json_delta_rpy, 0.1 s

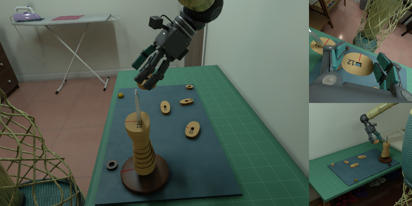R 654 -122 265, -70 -5 -71, -7 100 0, 81. Camera 653 -638 498, 5 84 -54, 99 -9 -5

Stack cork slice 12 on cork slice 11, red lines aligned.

{"arm": {"position": {"x": -4.8, "y": -17.3, "z": 22.8}, "rotation": {"roll": -0.4, "pitch": -0.3, "yaw": -1.3}, "grip": 0.68}}
